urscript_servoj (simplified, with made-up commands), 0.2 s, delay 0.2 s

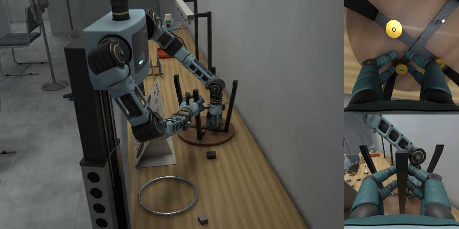R joints 23 1 -90 70 26 19 88, 272 281 251, 16 99 0, 99 -16 0, 12, tips 19 -13 129, 19 15 130, -19 15 130, -19 -13 129. L joints 14 56 -52 74 -116 56 128, 338 409 43, -9 -4 -100, -44 90 0, 15, tips 18 15 131, 19 -16 131, -19 -19 132, -19 19 132. Torso joints 918. Base. Camera 531 -1342 1025, -20 87 -46, 98 20 -5
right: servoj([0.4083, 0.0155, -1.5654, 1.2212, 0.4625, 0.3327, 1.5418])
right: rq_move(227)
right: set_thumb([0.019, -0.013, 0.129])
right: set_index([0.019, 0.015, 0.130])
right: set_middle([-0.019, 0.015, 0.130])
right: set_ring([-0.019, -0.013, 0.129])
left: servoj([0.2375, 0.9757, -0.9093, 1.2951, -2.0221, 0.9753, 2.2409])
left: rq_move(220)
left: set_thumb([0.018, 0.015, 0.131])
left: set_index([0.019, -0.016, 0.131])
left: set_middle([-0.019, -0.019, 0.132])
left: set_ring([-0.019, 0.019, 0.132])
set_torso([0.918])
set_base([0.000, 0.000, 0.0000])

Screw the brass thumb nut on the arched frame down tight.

right: servoj([0.4095, 0.0194, -1.5676, 1.2247, 0.4623, 0.3354, 1.5439])
right: rq_move(255)
right: set_thumb([0.019, 0.021, 0.104])
right: set_index([0.019, -0.034, 0.080])
right: set_middle([-0.019, -0.033, 0.079])
right: set_ring([-0.019, 0.035, 0.080])
left: servoj([0.2597, 0.9835, -0.9482, 1.2958, -2.0340, 0.9760, 1.9966])
left: rq_move(255)
left: set_thumb([0.019, -0.006, 0.121])
left: set_index([0.019, 0.015, 0.114])
left: set_middle([-0.019, 0.013, 0.114])
left: set_ring([-0.019, -0.014, 0.113])
set_base([0.000, 0.000, 0.0005])
